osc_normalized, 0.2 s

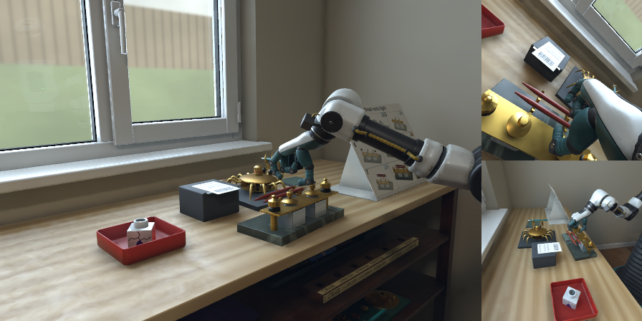R 583 -366 97, 9 -4 -100, 92 -38 10, 29, tips 16 17 107, 16 80 107, 7 44 71, -10 41 62, -22 39 56. Base. Camera 383 517 317, 34 -92 -18, -94 -34 -2

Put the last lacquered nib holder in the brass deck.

[-0.145, 0.059, 0.217, 0.027, 0.051, 0.000, 0.41, -0.001, -0.004, -0.007, 0.001, -0.007, -0.001, 0.000, 0.000, 0.000, 0.000, 0.000, 0.006, 0.001, 0.000, 0.007, 0.000, 0.000, 0.000]
